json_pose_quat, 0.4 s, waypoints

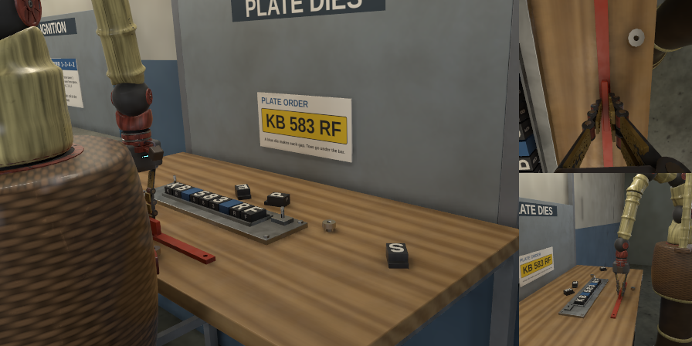R 247 396 36, -1 -1 -100, -93 -37 1, 12. Base. Camera 102 -738 440, 34 90 -27, 93 -37 -6
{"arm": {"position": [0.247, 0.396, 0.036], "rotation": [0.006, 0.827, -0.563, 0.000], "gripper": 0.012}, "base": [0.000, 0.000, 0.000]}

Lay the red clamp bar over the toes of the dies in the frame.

{"arm": {"position": [0.252, 0.399, 0.100], "gripper": 0.000}}
